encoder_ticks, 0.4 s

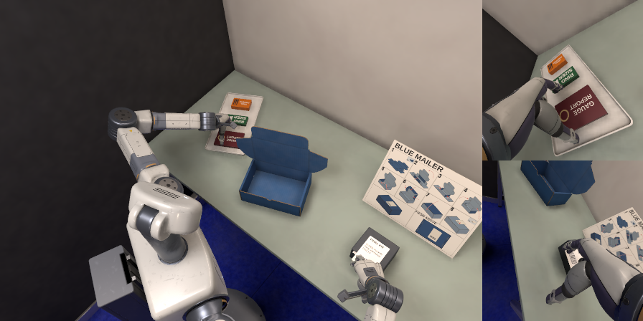R joints 72 59 -77 103 99 -57 -32, 525 -200 107, 0 -1 -100, 34 94 -1, 96, tips 15 -12 123, 24 105 124, 6 106 125, -10 40 66, -22 39 60. L joints 61 103 -87 109 46 -51 81, 388 621 61, 1 1 -100, -62 -78 -1, 96, tips 15 12 123, 24 -106 124, 6 -107 126, -10 -40 66, -22 -39 60. Torso joints 683. Base. Camera 163 -459 1352, 14 57 -81, 91 -40 -12
2867,2716,1173,3217,3174,1395,1678,96,15,-12,123,24,105,124,6,106,125,-10,40,66,-22,39,60,2747,3221,1062,3290,2571,1468,2972,96,15,12,123,24,-106,124,6,-107,126,-10,-40,66,-22,-39,60,683,0,0,2048

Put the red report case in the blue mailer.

2867,2718,1174,3218,3174,1395,1679,62,15,10,125,24,82,125,6,86,125,-10,40,67,-21,39,60,2719,3168,1023,3252,2505,1503,3045,96,15,12,123,24,-105,124,6,-106,125,-10,-40,67,-21,-38,60,683,0,0,2048
